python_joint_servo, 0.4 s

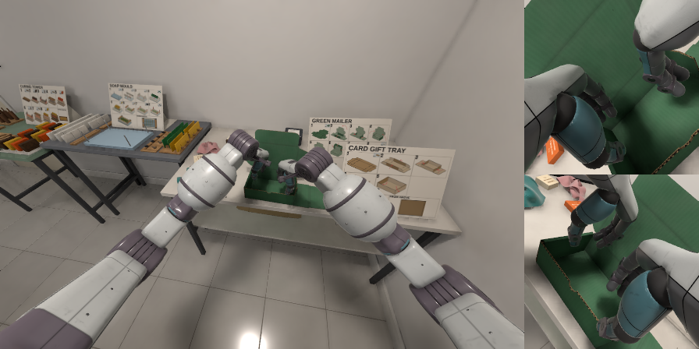R joints 62 29 -42 110 29 -78 29, 743 -56 894, 8 2 -100, 94 34 8, 47, tips 22 25 153, 30 92 155, 6 92 155. L joints 66 21 -38 96 25 -81 15, 820 67 890, 6 11 -99, -93 37 -1, 43, tips 21 -27 153, 30 -90 154, 6 -92 154. Torso joints 466. Base. Head 4 42. Camera 207 6 1432, 74 5 -67, 7 -100 0
right.servo_j([1.079, 0.511, -0.727, 1.913, 0.501, -1.363, 0.506])
right.gripper.move(0.047)
right.move_thumb(0.022, 0.025, 0.153)
right.move_index(0.030, 0.092, 0.155)
right.move_middle(0.006, 0.092, 0.155)
left.servo_j([1.152, 0.363, -0.660, 1.672, 0.432, -1.422, 0.266])
left.gripper.move(0.043)
left.move_thumb(0.021, -0.027, 0.153)
left.move_index(0.030, -0.090, 0.154)
left.move_middle(0.006, -0.092, 0.154)
torso.move(0.466)
base.move(0.000, 0.000, 0.000)
head.move(0.069, 0.732)

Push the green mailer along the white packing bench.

right.servo_j([1.061, 0.512, -0.732, 1.904, 0.488, -1.341, 0.504])
right.move_middle(0.006, 0.091, 0.155)
left.servo_j([1.133, 0.365, -0.664, 1.664, 0.422, -1.399, 0.266])
left.gripper.move(0.044)
left.move_thumb(0.021, -0.026, 0.153)
left.move_index(0.030, -0.090, 0.155)
left.move_middle(0.006, -0.090, 0.154)
